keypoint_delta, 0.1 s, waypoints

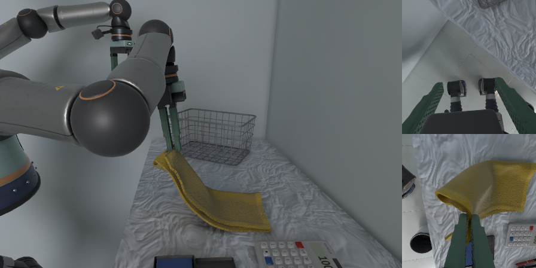R -54 188 579, 16 99 0, 98 -16 -6, 6. L -256 89 935, 0 100 0, 76 0 -64, 80. Camera 361, 1 26 96, 100 -3 0

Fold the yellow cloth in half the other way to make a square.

R499500500506499498497500499 L500500500
